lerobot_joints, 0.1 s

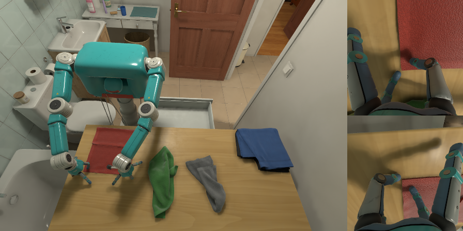R joints 81 10 -72 19 90 -82 -110, 603 -120 854, -8 8 -99, -67 74 11, 30, tips 0 -21 122, 97 0 108, 0 22 123, -92 0 112. L joints 83 17 -87 29 -78 77 -110, 606 142 853, -5 -5 -100, -72 -69 7, 30, tips 0 22 123, 96 0 108, 0 -22 122, -94 0 110. Torso joints 450. Base. Camera 883 376 1881, -57 2 -82, -3 100 4
{"right_j1.pos": 81.3, "right_j2.pos": 9.9, "right_j3.pos": -71.5, "right_j4.pos": 18.8, "right_j5.pos": 90.2, "right_j6.pos": -81.8, "right_j7.pos": -109.7, "right_grip.pos": 24, "right_thumb_x.pos": 0.0, "right_thumb_y.pos": -21.1, "right_thumb_z.pos": 122.4, "right_index_x.pos": 96.6, "right_index_y.pos": 0.0, "right_index_z.pos": 108.3, "right_middle_x.pos": 0.0, "right_middle_y.pos": 22.0, "right_middle_z.pos": 123.3, "right_ring_x.pos": -91.9, "right_ring_y.pos": 0.0, "right_ring_z.pos": 112.3, "left_j1.pos": 82.9, "left_j2.pos": 16.5, "left_j3.pos": -86.6, "left_j4.pos": 29.1, "left_j5.pos": -78.2, "left_j6.pos": 77.1, "left_j7.pos": -109.8, "left_grip.pos": 24, "left_thumb_x.pos": 0.0, "left_thumb_y.pos": 21.8, "left_thumb_z.pos": 122.9, "left_index_x.pos": 96.2, "left_index_y.pos": 0.0, "left_index_z.pos": 108.1, "left_middle_x.pos": 0.0, "left_middle_y.pos": -22.0, "left_middle_z.pos": 122.4, "left_ring_x.pos": -94.4, "left_ring_y.pos": 0.0, "left_ring_z.pos": 110.2, "t1.pos": 449.5, "forward.pos": 0.0, "left.pos": 0.0, "turn_left.pos": 0.0}

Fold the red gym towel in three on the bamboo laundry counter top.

{"right_j1.pos": 81.5, "right_j2.pos": 8.3, "right_j3.pos": -71.3, "right_j4.pos": 15.3, "right_j5.pos": 90.4, "right_j6.pos": -81.8, "right_j7.pos": -111.6, "right_grip.pos": 25, "right_thumb_x.pos": 0.0, "right_thumb_y.pos": -23.1, "right_thumb_z.pos": 124.4, "right_index_x.pos": 96.0, "right_index_y.pos": 0.0, "right_index_z.pos": 108.9, "right_middle_x.pos": 0.0, "right_middle_y.pos": 22.6, "right_middle_z.pos": 122.7, "right_ring_x.pos": -95.1, "right_ring_y.pos": 0.0, "right_ring_z.pos": 109.2, "left_j1.pos": 82.7, "left_j2.pos": 15.8, "left_j3.pos": -86.6, "left_j4.pos": 27.8, "left_j5.pos": -78.2, "left_j6.pos": 77.1, "left_j7.pos": -110.5, "left_grip.pos": 24, "left_thumb_x.pos": 0.0, "left_thumb_y.pos": 22.4, "left_thumb_z.pos": 123.2, "left_index_x.pos": 96.3, "left_index_y.pos": 0.0, "left_index_z.pos": 108.1, "left_middle_x.pos": 0.0, "left_middle_y.pos": -22.3, "left_middle_z.pos": 122.7, "left_ring_x.pos": -96.6, "left_ring_y.pos": 0.0, "left_ring_z.pos": 108.0, "t1.pos": 449.1, "forward.pos": -0.1, "left.pos": 0.0, "turn_left.pos": 0.0}
